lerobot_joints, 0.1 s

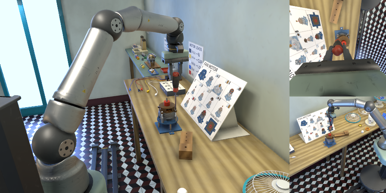R joints 21 36 -8 67 5 77 -56, 592 -266 275, 0 0 -100, -45 89 0, 31. Torso joints 507. Base. Camera -439 -409 610, 89 25 -38, 25 -97 -7
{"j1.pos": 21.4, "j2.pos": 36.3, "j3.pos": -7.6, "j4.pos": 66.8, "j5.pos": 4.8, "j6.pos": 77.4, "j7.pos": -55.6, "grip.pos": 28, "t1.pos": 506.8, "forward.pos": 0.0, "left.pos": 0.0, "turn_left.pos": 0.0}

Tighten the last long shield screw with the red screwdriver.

{"j1.pos": 18.6, "j2.pos": 36.5, "j3.pos": -12.3, "j4.pos": 67.3, "j5.pos": 7.7, "j6.pos": 77.1, "j7.pos": -33.3, "grip.pos": 20, "t1.pos": 506.6, "forward.pos": 0.0, "left.pos": 0.0, "turn_left.pos": 0.0}
